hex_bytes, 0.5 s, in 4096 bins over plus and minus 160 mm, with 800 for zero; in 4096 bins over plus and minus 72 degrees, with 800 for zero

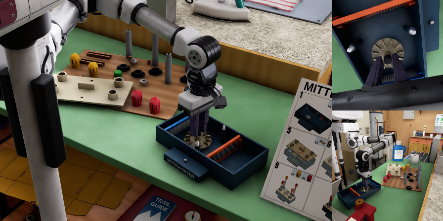R 98 713 967, 1 100 0, -75 1 -66, 20. Base. Camera 768, 1 56 83, 100 -2 0

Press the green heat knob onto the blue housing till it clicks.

7F67FA7C9800800800A24800800800
